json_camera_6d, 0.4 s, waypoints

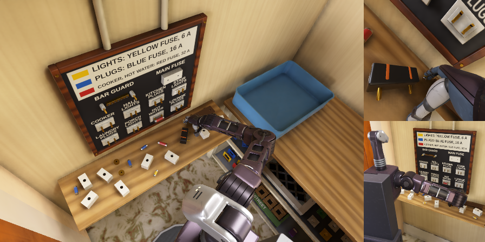R 52 38 1290, -9 53 84, -61 -70 37, 81, tips 12 -11 103, 20 91 103, 5 90 105, -8 34 56, -18 33 50. Base. Camera 1906, 8 -55 -83
{"arm": {"position": [0.052, 0.038, 1.290], "rotation": [-0.785, 0.484, -0.388, -0.613, -0.697, 0.371], "gripper": 0.081, "thumb": [0.012, -0.011, 0.103], "index": [0.020, 0.091, 0.103], "middle": [0.005, 0.090, 0.105], "ring": [-0.008, 0.034, 0.056], "little": [-0.018, 0.033, 0.050]}, "base": [0.000, 0.000, 0.000]}

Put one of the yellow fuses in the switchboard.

{"arm": {"position": [0.053, 0.042, 1.290], "rotation": [-0.777, 0.488, -0.398, -0.623, -0.688, 0.372], "gripper": 0.081, "thumb": [0.012, -0.011, 0.103], "index": [0.019, 0.082, 0.106], "middle": [0.006, 0.090, 0.105], "ring": [-0.008, 0.034, 0.055], "little": [-0.018, 0.033, 0.050]}, "base": [0.000, 0.000, 0.000]}
